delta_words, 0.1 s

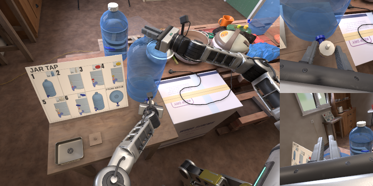R 52 344 546, -85 1 52, 52 0 85, 14. L 112 676 396, 11 65 75, 99 0 -15, 44. Base. Camera 759, 7 82 56, 100 -8 0

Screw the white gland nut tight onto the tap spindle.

R left 2 down 20 away 3 tipright 1 open 1 L left 1 down 1 away 1 ccw 2 open 5 B500500500
